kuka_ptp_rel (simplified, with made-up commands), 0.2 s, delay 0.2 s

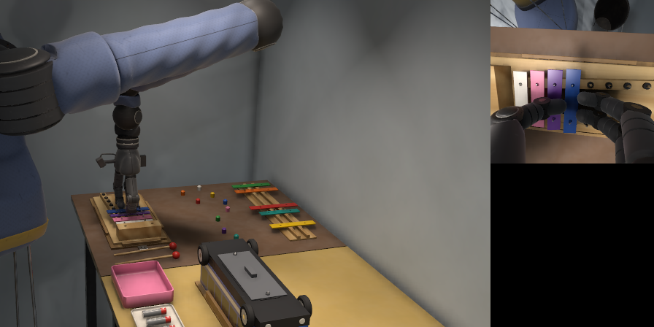R joints 103 11 -115 118 -67 3 133, 554 52 33, -4 -6 -100, 47 88 -7, 15, tips 0 -21 159, 15 17 160, -15 17 161. Torso joints 649. Base. Camera -525 -1239 719, 74 60 -31, 65 -76 6

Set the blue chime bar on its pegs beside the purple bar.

GRIP(21.4)
SET_thumb({thumb_x 0.0, thumb_y -3.1, thumb_z 0.1})
SET_index({index_x 0.0, index_y 3.0, index_z 0.2})
SET_middle({middle_x 0.0, middle_y 3.0, middle_z 0.1})
